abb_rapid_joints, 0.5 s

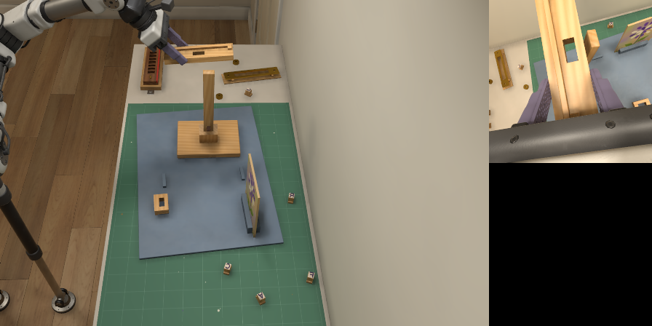R joints -102 97 62 108 83 75 -13, 664 334 397, 65 4 -76, 6 -100 0, 51. Torso joints 667. Base. Camera 803 -699 1182, 3 65 -76, 100 1 5
MoveAbsJ [-102.4,97.3,61.6,107.8,82.7,74.6,-13.4], vmax, fine, tool0;
g_MoveTo 51.2;
Set_torso [667.0];
Set_base [0.0,0.0,0.0];

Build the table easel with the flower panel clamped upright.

MoveAbsJ [-99.4,98.5,63.3,110.1,85.0,72.9,-19.0], vmax, fine, tool0;
g_MoveTo 41.5;
Set_base [-0.1,-0.1,0.0];
